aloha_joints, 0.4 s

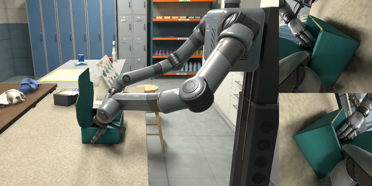R joints 29 33 -41 77 70 -39 -82, 643 -128 800, 53 0 -85, 0 100 0, 14, tips 18 30 123, 25 59 122, 6 62 123, -14 62 121. L joints 33 36 -49 79 71 -35 -75, 643 115 803, 52 0 -85, -1 100 -1, 16, tips 18 -30 123, 25 -62 124, 6 -63 124, -14 -64 121. Torso joints 734. Base. Camera 408 1140 1325, 3 -96 -29, -100 -3 0
[0.569, 0.626, -0.851, 1.370, 1.242, -0.602, -1.313, 0.17, 0.018, -0.030, 0.123, 0.025, -0.062, 0.124, 0.006, -0.063, 0.124, -0.014, -0.064, 0.121, 0.506, 0.574, -0.718, 1.351, 1.222, -0.683, -1.428, 0.14, 0.018, 0.030, 0.123, 0.025, 0.059, 0.122, 0.006, 0.062, 0.123, -0.014, 0.062, 0.121, 0.734, 0.000, 0.000, 0.000]

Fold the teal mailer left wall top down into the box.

[0.550, 0.722, -0.820, 1.551, 1.196, -0.678, -1.191, 0.33, 0.017, -0.023, 0.123, 0.026, -0.071, 0.124, 0.006, -0.071, 0.124, -0.015, -0.071, 0.121, 0.468, 0.675, -0.682, 1.548, 1.186, -0.760, -1.304, 0.34, 0.017, 0.024, 0.123, 0.026, 0.075, 0.125, 0.006, 0.070, 0.124, -0.015, 0.071, 0.121, 0.734, 0.000, 0.000, 0.000]
